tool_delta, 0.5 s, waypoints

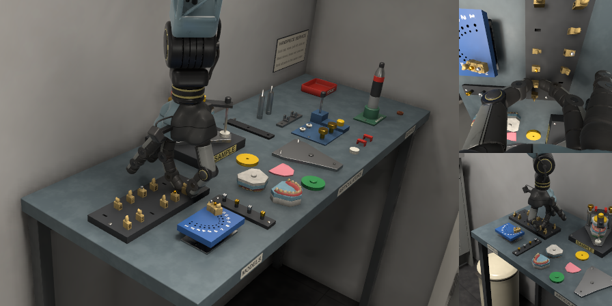R -36 551 944, 3 100 -1, -81 3 59, 9, tips 0 -17 175, 30 116 165, 0 15 178, -30 118 163. Camera 589, 4 45 89, 100 -9 0

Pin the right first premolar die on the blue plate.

R501500485500500498491t500511495i500489507m500481492r500486509
